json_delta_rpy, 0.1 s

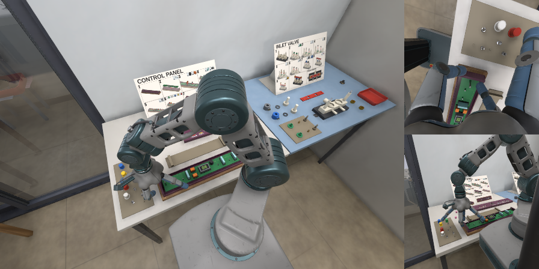R 327 203 87, -1 -1 -100, 89 -46 0, 37, tips 0 -28 157, 124 0 138, 0 28 157, -124 0 138. Base. Head -23 52. Camera 9 134 759, 56 -24 -79, -39 -92 0

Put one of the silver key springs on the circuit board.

{"arm": {"position": {"x": -1.5, "y": 20.6, "z": -1.3}, "rotation": {"roll": 0.0, "pitch": 0.1, "yaw": -0.9}}}
